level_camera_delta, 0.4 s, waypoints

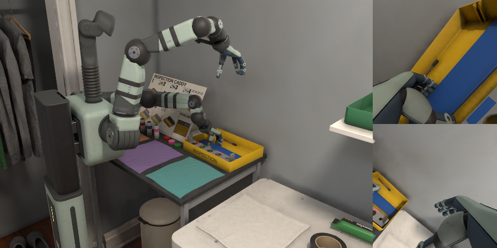R 157 313 1260, 0 100 0, 82 0 57, 81, tips 13 -10 103, 18 89 104, 3 90 105, -11 90 102. L 138 740 1524, 1 100 1, -75 2 -67, 57, tips 14 -5 105, 18 -74 105, 3 -75 105, -10 -74 102. Base. Camera 757, 0 38 93, 100 0 0

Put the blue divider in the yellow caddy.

R499499500500500500500 L501493500501501499486t499479498i500512499m500505500r500502500 B501500500
